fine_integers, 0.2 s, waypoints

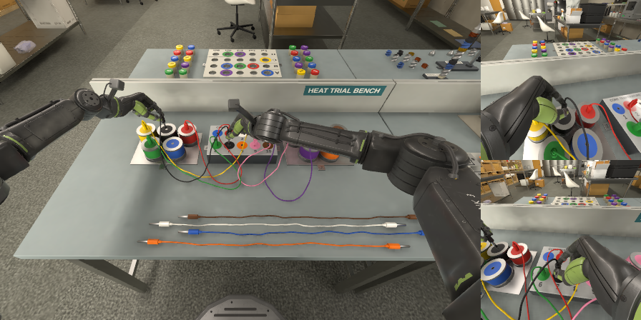R 617 35 108, 14 60 -79, 98 -18 4, 2, tips 14 35 124, 16 59 125, 7 45 63, -10 43 56, -22 42 51. L 685 276 124, 11 -62 -78, -99 -8 -7, 2, tips 15 -36 125, 16 -59 126, 6 -45 63, -10 -43 56, -22 -42 51. Base. Head 0 50. Camera 102 2 590, 64 0 -77, 0 -100 0
61749,3537,10848,-20285,-17125,-7352,212,1419,3470,12411,1575,5861,12519,683,4503,6294,-1047,4300,5609,-2198,4152,5111,68475,27599,12413,19210,-18096,7410,160,1547,-3552,12479,1558,-5943,12560,646,-4481,6255,-1042,-4289,5583,-2199,-4178,5107,0,0,0,-8,8732

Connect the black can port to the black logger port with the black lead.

61773,3525,10428,-20285,-17130,-7360,0,1603,4469,12111,1774,4959,12225,679,4509,6291,-1069,4330,5594,-2134,4069,5153,68452,27530,11879,19210,-18085,7415,0,1605,-4554,12183,1691,-4930,12241,639,-4459,6271,-1064,-4322,5561,-2159,-4174,5107,3,-5,-2,-14,8729
